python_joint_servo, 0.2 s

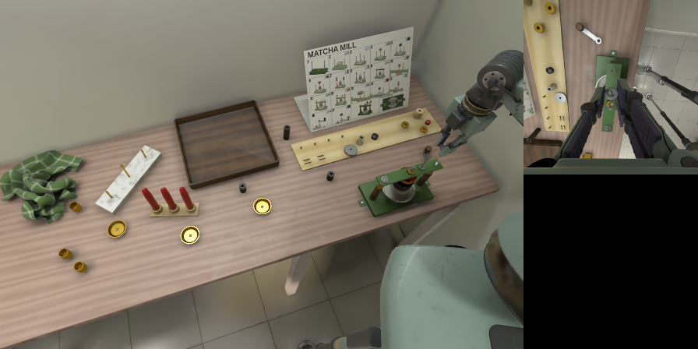R joints 71 116 -61 110 -55 106 109, 597 -49 230, 0 -1 -100, -86 -52 1, 19. Torso joints 611. Base. Camera 28 353 941, 50 8 -86, 14 -99 -1
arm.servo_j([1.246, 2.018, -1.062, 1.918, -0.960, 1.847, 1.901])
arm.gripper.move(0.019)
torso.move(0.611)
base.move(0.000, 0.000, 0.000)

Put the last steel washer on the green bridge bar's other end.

arm.servo_j([1.244, 2.020, -1.063, 1.918, -0.960, 1.847, 1.902])
arm.gripper.move(0.014)
base.move(-0.001, -0.010, 0.000)
